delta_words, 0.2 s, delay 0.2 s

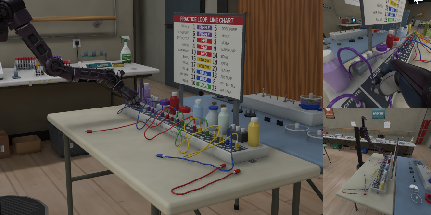R -122 467 2141, 37 79 49, 73 8 -68, 1, tips 10 29 105, 14 46 105, 6 38 53, -9 36 47, -18 35 43. Base. Camera 526, 0 22 97, 100 0 0

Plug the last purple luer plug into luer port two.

R left 3 down 11 tipleft 1 close 1t506529487i504475486r500500500l500500500 B500500500
